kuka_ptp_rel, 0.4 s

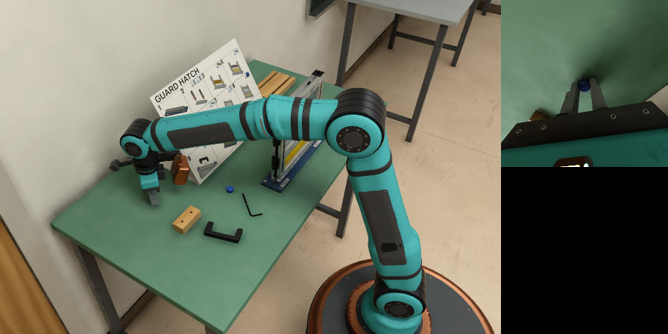R joints -20 16 95 0 69 150, 759 248 15, 0 0 -100, 77 -64 0, 21. Camera 17 824 977, 41 -60 -68, -82 -57 0

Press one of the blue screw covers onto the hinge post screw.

PTP_REL {A1 1.10, A2 -3.98, A3 -0.45, A4 -0.03, A5 4.50, A6 0.40}
GRIP(0.0)
